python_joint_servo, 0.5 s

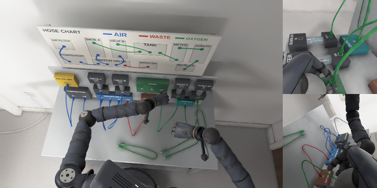R joints 70 77 -49 127 115 -69 -60, 409 -223 372, 42 7 -91, -18 98 -1, 19, tips 15 23 125, 15 70 126, 6 43 74, -10 40 66, -21 39 60. L joints 70 11 -72 91 32 -59 -17, 627 -101 288, 74 11 -66, -15 99 0, 0, tips 15 -36 124, 16 -58 125, 7 -45 63, -10 -43 56, -22 -41 51. Torso joints 815. Base. Camera 95 -91 1442, 41 9 -91, 20 -98 -1
right.servo_j([1.224, 1.352, -0.859, 2.210, 2.009, -1.207, -1.039])
right.gripper.move(0.019)
right.move_thumb(0.015, 0.023, 0.125)
right.move_index(0.015, 0.070, 0.126)
right.move_middle(0.006, 0.043, 0.074)
right.move_ring(-0.010, 0.040, 0.066)
right.move_little(-0.021, 0.039, 0.060)
left.servo_j([1.222, 0.193, -1.250, 1.596, 0.564, -1.022, -0.301])
left.gripper.move(0.000)
left.move_thumb(0.015, -0.036, 0.124)
left.move_index(0.016, -0.058, 0.125)
left.move_middle(0.007, -0.045, 0.063)
left.move_ring(-0.010, -0.043, 0.056)
left.move_little(-0.022, -0.041, 0.051)
torso.move(0.815)
base.move(0.000, 0.000, 0.000)

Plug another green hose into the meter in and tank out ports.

right.servo_j([1.225, 1.343, -0.862, 2.202, 2.004, -1.211, -1.039])
right.move_middle(0.006, 0.044, 0.074)
right.move_ring(-0.010, 0.040, 0.065)
left.servo_j([1.234, 0.183, -1.246, 1.526, 0.585, -1.000, -0.330])
left.move_thumb(0.019, -0.065, 0.111)
left.move_index(0.022, -0.029, 0.110)
left.move_ring(-0.011, -0.042, 0.056)
left.move_little(-0.021, -0.041, 0.052)
